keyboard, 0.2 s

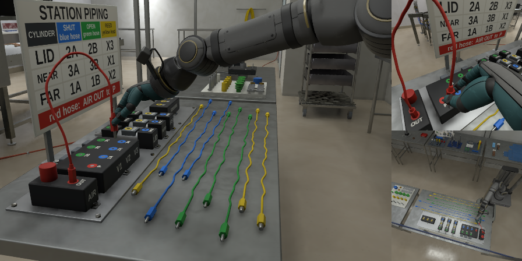R -162 200 671, -61 73 -31, -41 4 91, 2, tips 16 29 104, 13 49 106, 6 38 53. Base. Camera 357, 0 31 95, 100 0 0

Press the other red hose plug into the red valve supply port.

> a27 f18 w8 j1 x2
